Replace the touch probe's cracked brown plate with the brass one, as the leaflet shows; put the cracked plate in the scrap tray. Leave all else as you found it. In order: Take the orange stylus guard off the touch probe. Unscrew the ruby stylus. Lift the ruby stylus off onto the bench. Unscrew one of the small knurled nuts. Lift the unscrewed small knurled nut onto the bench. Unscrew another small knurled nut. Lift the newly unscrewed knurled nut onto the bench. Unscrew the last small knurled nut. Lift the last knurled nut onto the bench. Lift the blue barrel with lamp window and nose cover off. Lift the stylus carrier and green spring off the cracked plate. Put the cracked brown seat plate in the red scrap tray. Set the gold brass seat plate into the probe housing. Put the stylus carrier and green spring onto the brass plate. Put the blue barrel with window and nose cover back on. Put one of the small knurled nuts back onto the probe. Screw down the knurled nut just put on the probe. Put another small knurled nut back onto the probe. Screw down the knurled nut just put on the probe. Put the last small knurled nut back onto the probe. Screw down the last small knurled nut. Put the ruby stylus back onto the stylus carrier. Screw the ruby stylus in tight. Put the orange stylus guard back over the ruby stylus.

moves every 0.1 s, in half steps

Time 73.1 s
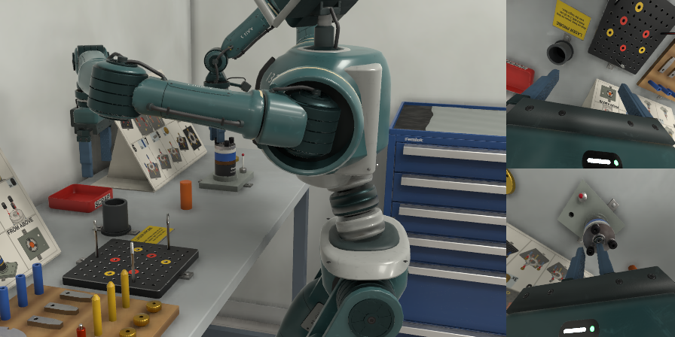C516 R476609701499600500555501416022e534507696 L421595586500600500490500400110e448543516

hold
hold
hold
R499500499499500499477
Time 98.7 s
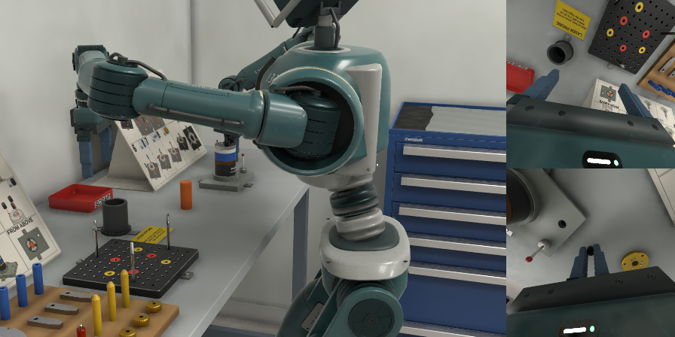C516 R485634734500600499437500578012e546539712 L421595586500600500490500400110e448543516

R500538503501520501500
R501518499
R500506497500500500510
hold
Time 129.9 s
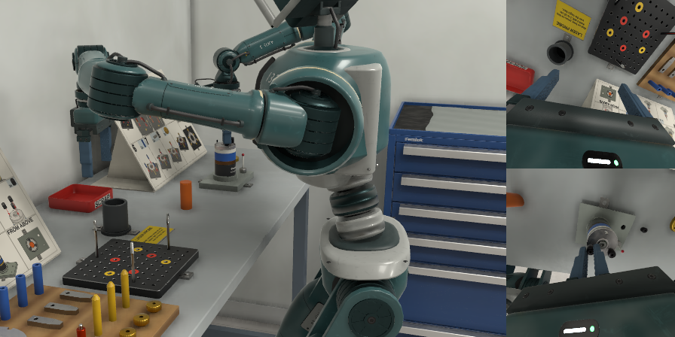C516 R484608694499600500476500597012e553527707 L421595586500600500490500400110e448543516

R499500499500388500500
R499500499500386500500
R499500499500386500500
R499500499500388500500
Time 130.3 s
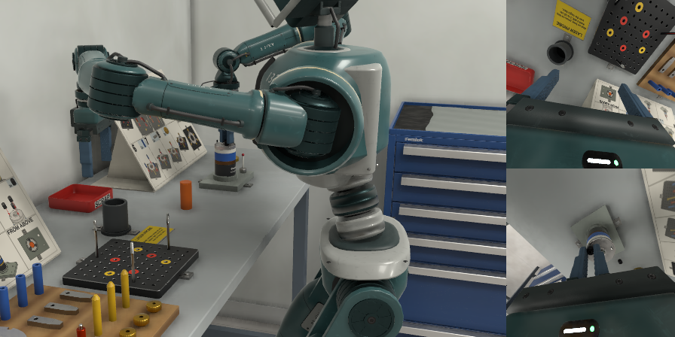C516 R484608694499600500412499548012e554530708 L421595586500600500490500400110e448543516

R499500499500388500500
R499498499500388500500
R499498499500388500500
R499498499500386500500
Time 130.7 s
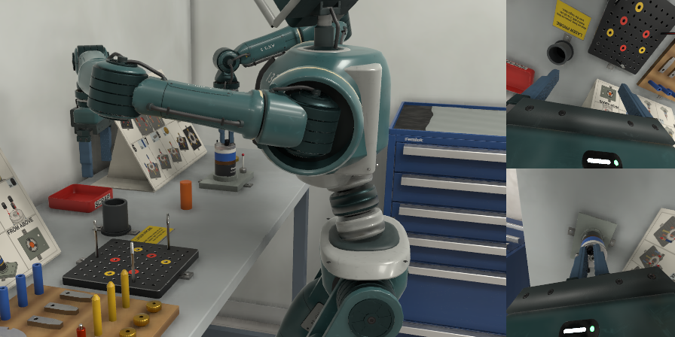C516 R483608694499600500405499469012e554532709 L421595586500600500490500400110e448543516

R499496499500388500500
R500496500500386500500
R500498500500386500500
R500498500500394500500
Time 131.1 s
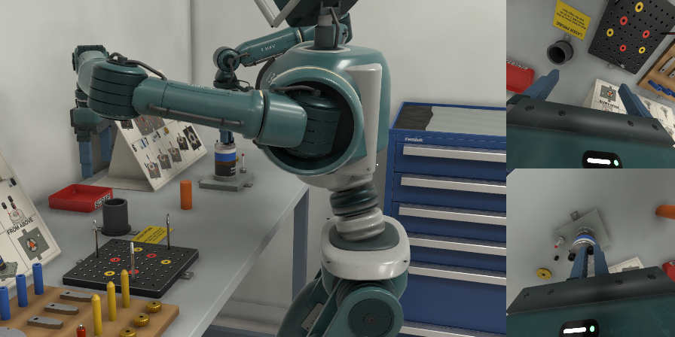C516 R483608694499600500458499409012e555534709 L421595586500600500490500400110e448543516

R500498500500434500500
R500498500500476500500
hold
R500500500
R500498500
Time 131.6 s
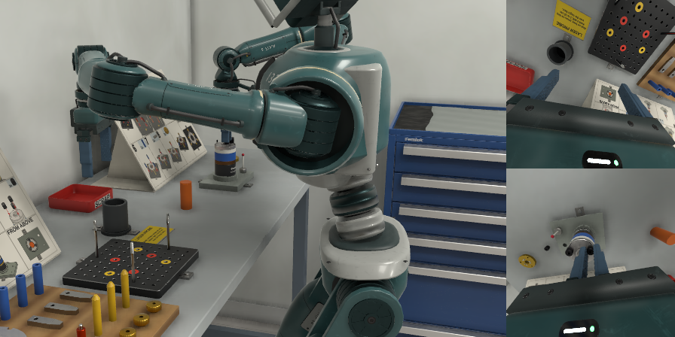C516 R483607694498600499477499403012e555535709 L421595586500600500490500400110e448543516

R500482500500502500500
R501464501500512500500
R503448509501546499500
R506446517499580499500e513486490
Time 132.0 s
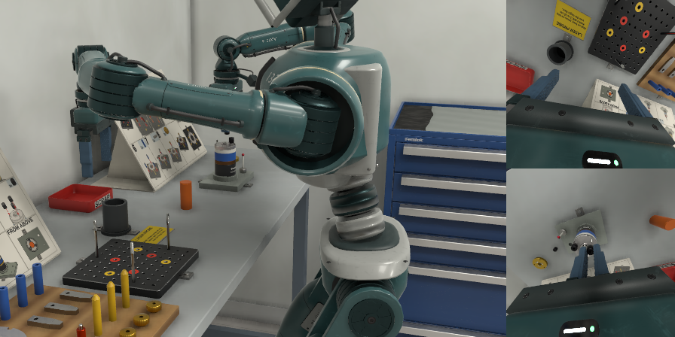C516 R484599695499600500456499410012e557533708 L421595586500600500490500400110e448543516

R510468533499598499500
R515498550500602500500
R516524560500602500500
R516536562500600500500
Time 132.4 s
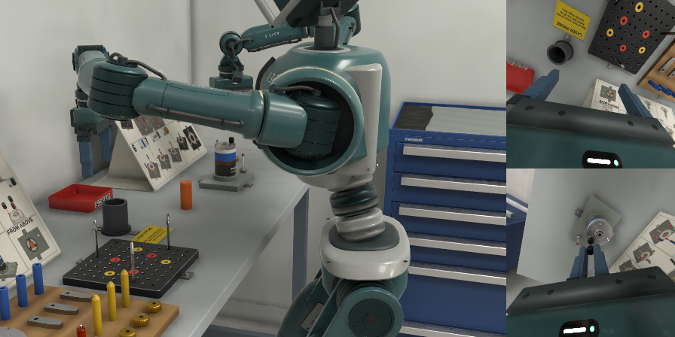C516 R487600706499600499407499464012e560528705 L421595586500600500490500400110e448543516

R519542562501600499500
R519544562503600500500
R516544562501602501500
R516542562500602500500
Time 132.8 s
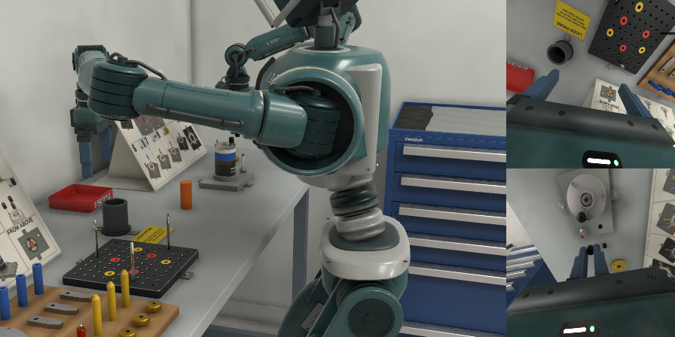C516 R490609719499600499407499537012e559526705 L421595586500600500490500400110e448543516

R518544561500600500500
R518544561501600499500
R518544561501600499500
R516546560501602499500
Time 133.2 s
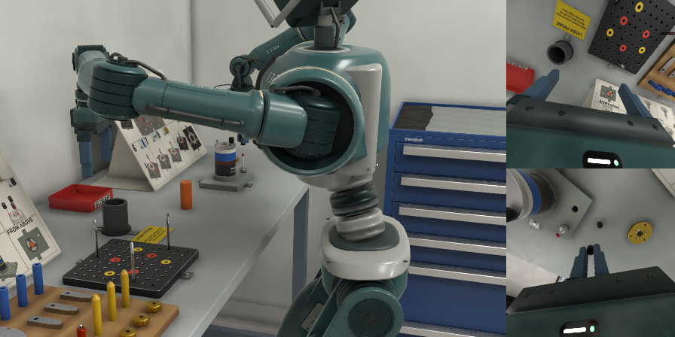C516 R494618732500600499457500590012e555527706 L421595586500600500490500400110e448543516

R515552552501602499500
R514558545503600500500
R511564531501596501500
R505564520501588501500
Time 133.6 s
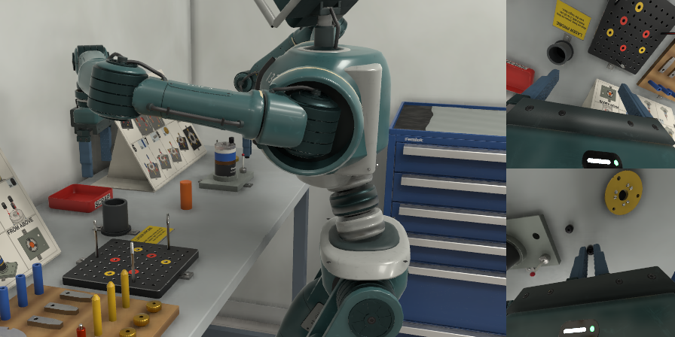C516 R497631741499600499527501596012e550532709 L421595586500600500490500400110e448543516

R503552509501554499500
R500536503
R500518500
R500506500500500500510
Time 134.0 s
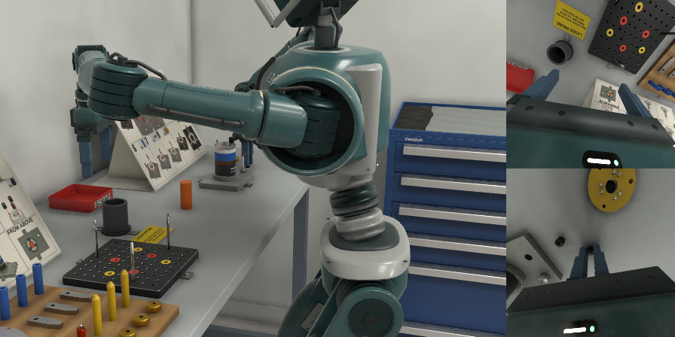C516 R497637742499600500542500591012e547536711 L421595586500600500490500400110e448543516

hold
hold
hold
hold
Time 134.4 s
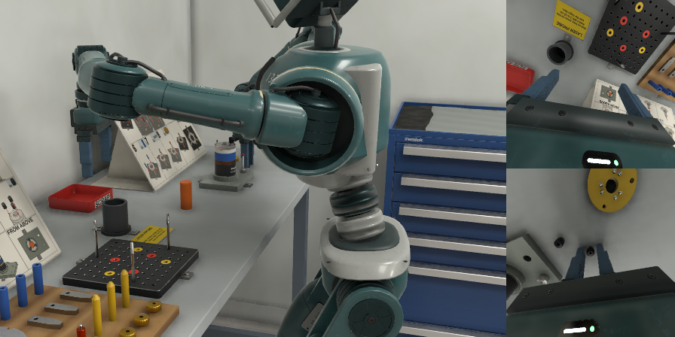C516 R497638742500600500542500591022e547536711 L421595586500600500490500400110e448543516

hold
hold
R500480500
R500458497500506500500
R497434489500538500500
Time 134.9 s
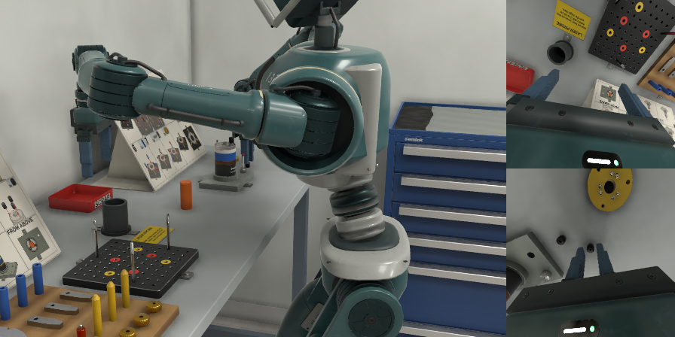C516 R497633741500600500544500590022e548534710 L421595586500600500490500400110e448543516

R493420476500572500500
R486416455500588500500
R482422433500592500500
R479430422501594499500
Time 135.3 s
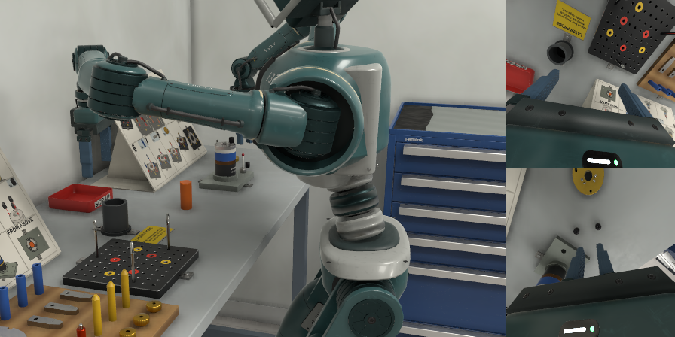C516 R494617732499600500586501551022e549519704 L421595586500600500490500400110e448543516

R478436418501594499500
R477438416500594500500
R477440416497594500500e498448458
R477454422499594501500e514478477
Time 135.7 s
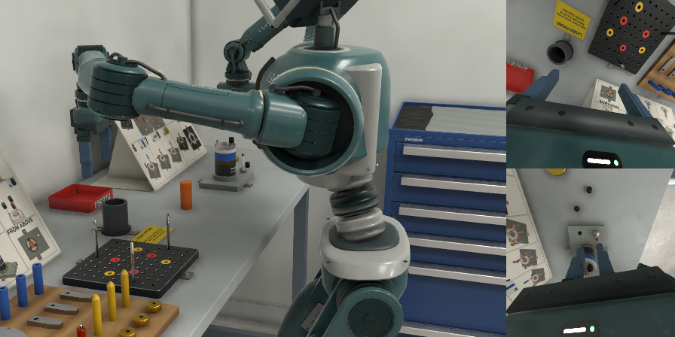C516 R490603715500600500599500485022e546504693 L421595586500600500490500400110e448543516

R479474433500592500500e520502497
R486508455500588500500e513524518
R492538472500578500500e491524523
R496546487499548501500e480514517
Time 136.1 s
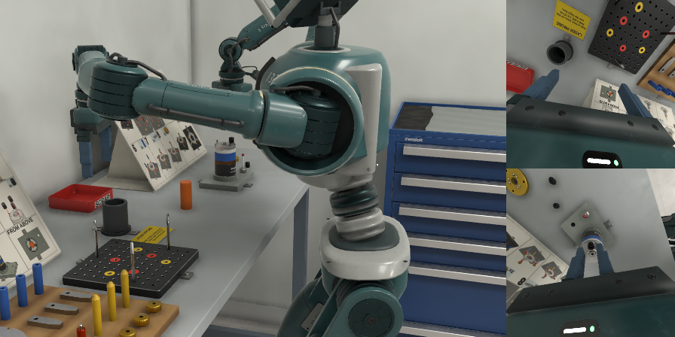C516 R486604704499600500571501430022e548507695 L421595586500600500490500400110e448543516

R499536496
R500520500
R500508500500500500478
hold
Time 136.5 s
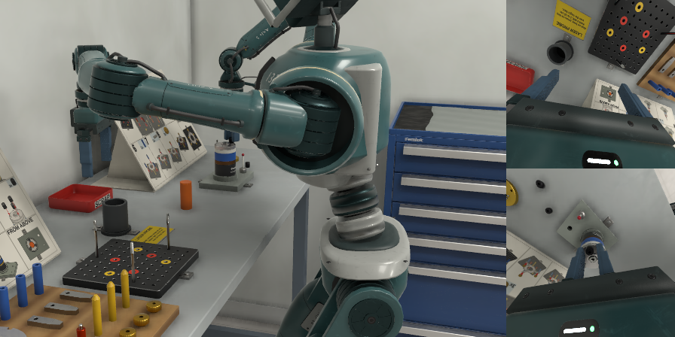C516 R486609703499600500565500424022e545508697 L421595586500600500490500400110e448543516

hold
hold
hold
hold
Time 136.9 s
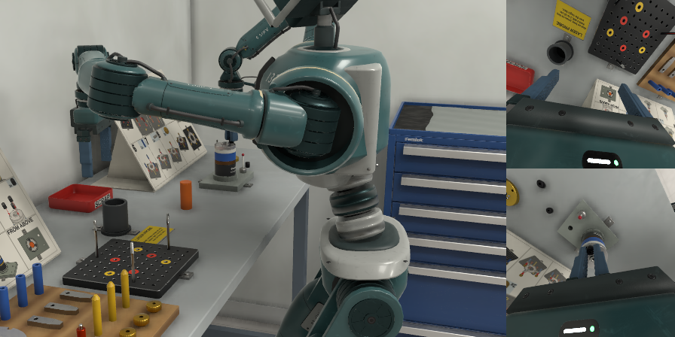C516 R486609704499600500565501424013e545508696 L421595586500600500490500400110e448543516

R501500499499456499500
R501500499499410499500
R501500499500390500500
R501500499500390500500
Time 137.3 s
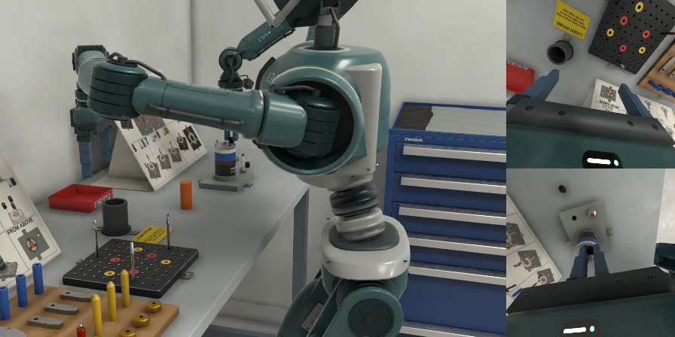C516 R486609704499600500597501476013e548512699 L421595586500600500490500400110e448543516

R501500499500392500500
R501500499499392499500
R501500499499392499500
R500500500500390500500
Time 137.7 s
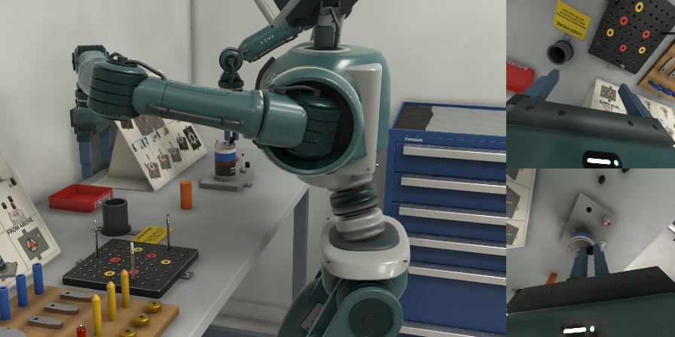C516 R486609704499600500585501552013e552518702 L421595586500600500490500400110e448543516

R500500500500390500500
R500500500500392500500
R500500500500390500500
R500500500499390499500
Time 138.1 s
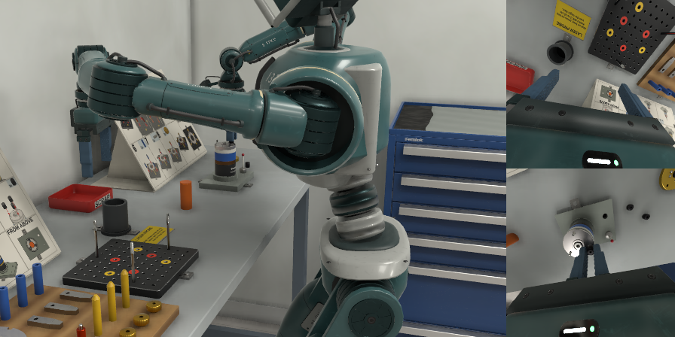C516 R486609704499600500522500598013e555523704 L421595586500600500490500400110e448543516

R500500500499390499500
R500500500500392500500
R499500499499392501500
R499500499500392500500
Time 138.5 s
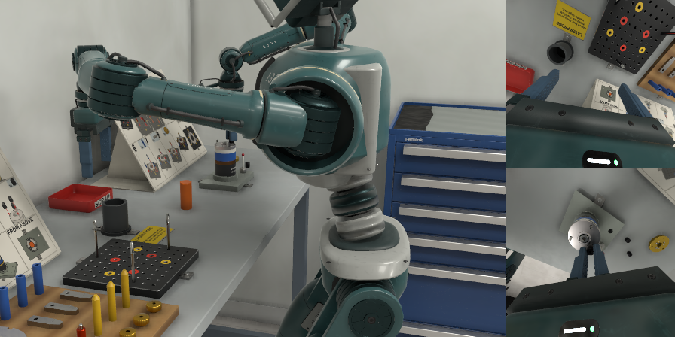C516 R486609704499600500446499584013e556527706 L421595586500600500490500400110e448543516

R499500499500390500500
R499500499500390500500e508520506
R499500499499390499500
R499500499499390499500
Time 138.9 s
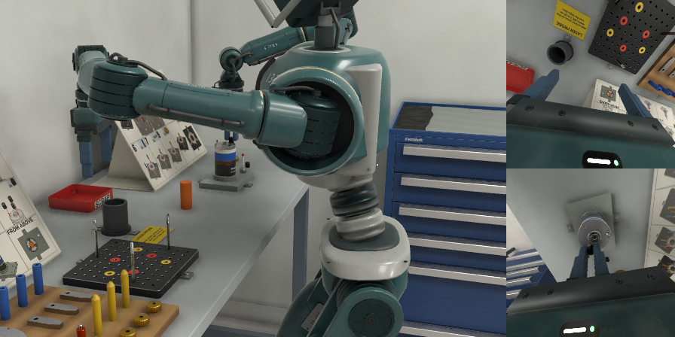C516 R486609704499600500402499519013e558530707 L421595586500600500490500400110e448543516

R499500499499390499500
R500500497500392500500
R500500497500392500500
R500500497499390499500
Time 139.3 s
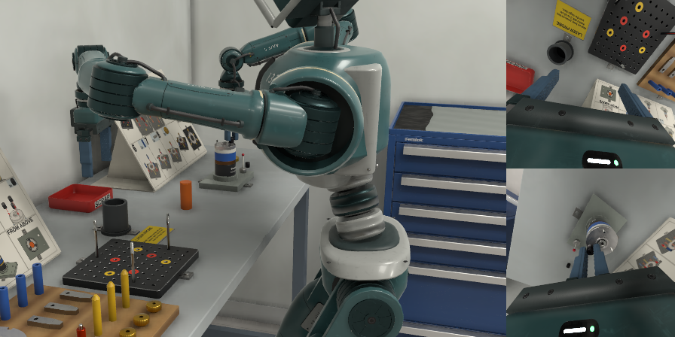C516 R486609704499600500418499443013e558532707 L421595586500600500490500400110e448543516

R500500497499390499500
R500500497499398499510
R500500497499436499500
R500498500500476500500
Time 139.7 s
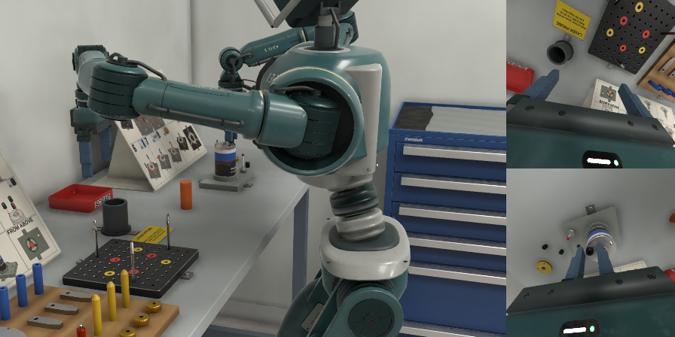C516 R486609703499600499463499407023e559534708 L421595586500600500490500400110e448543516

hold
R501500501500508500500
R500502500500544500500
R500500500500582500500
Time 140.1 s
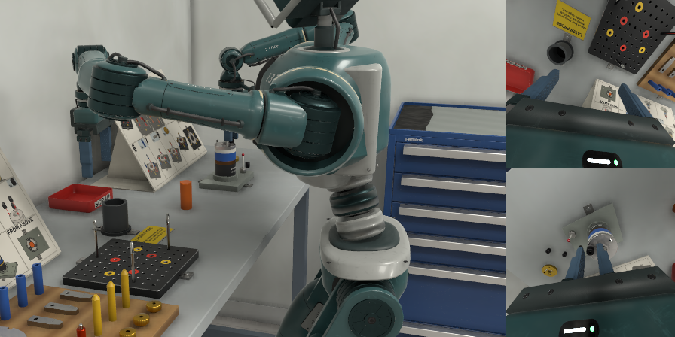C516 R486609704499600500445499417023e559533708 L421595586500600500490500400110e448543516

R500500500500602500500e500498500
R500500500500604500500
R500500500500606500500
R500500500500606500500
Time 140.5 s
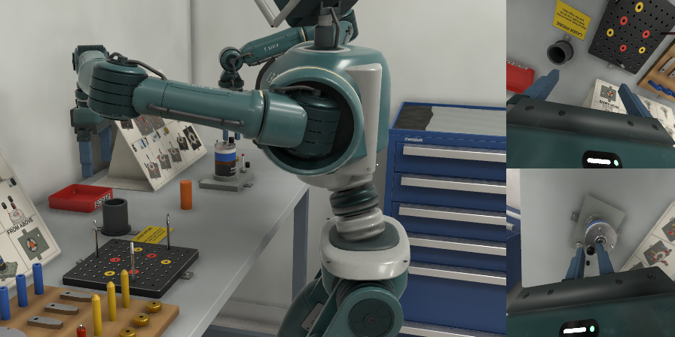C516 R486609704499600500402499478023e558532708 L421595586500600500490500400110e448543516

R500500500500606500500
R500500500500606500500
R500500500500604500500
R500500500501606501500
